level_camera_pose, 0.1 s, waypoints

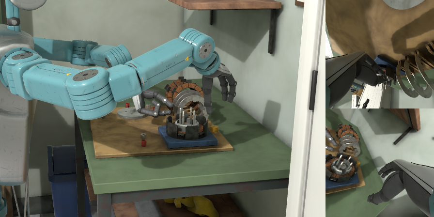R 152 404 1381, 11 99 13, 60 -17 78, 70, tips 15 4 124, 21 89 125, 4 89 125. L 21 476 1562, 95 21 -23, 30 -82 49, 0, tips 15 -36 125, 16 -58 126, 6 -44 74. Base. Camera 561, 0 29 96, 100 -1 0
R538601595511599513560483578070t500500500i500500500m500500500 L505619641595521477530418549000t500500500i500500500m500500500 B500500500

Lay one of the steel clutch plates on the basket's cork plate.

R538601595511599513560483578071t500499500 L506618641595529488529430565001
